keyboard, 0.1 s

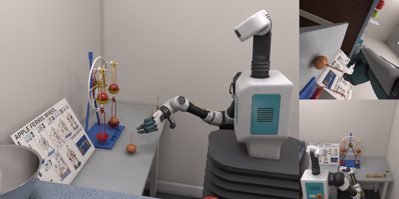R -21 613 1267, -93 34 -14, 15 0 -99, 9, tips 15 30 125, 15 63 126, 7 44 74, -10 40 66, -21 39 59. Base. Camera 738, 1 34 94, 100 -4 0

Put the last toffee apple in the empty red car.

> f1
